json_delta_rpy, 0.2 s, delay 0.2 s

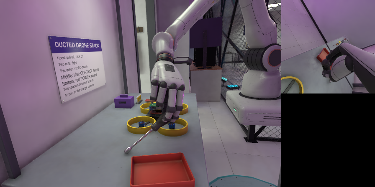R 459 342 989, 20 12 -97, -38 92 4, 26, tips 21 40 177, 34 89 178, 9 87 177, -14 60 82, -31 58 75. Base. Camera 383 887 1215, 28 -93 -25, -96 -27 -8

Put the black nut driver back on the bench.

{"arm": {"position": {"x": -7.4, "y": -3.4, "z": -24.2}, "rotation": {"roll": 0.0, "pitch": -0.2, "yaw": -0.1}, "grip": 0.08, "thumb": {"thumb_x": 0.7, "thumb_y": -1.1, "thumb_z": 0.6}, "ring": {"ring_x": 0.1, "ring_y": 0.0, "ring_z": 0.9}, "little": {"little_x": -0.3, "little_y": -0.5, "little_z": 1.1}}}
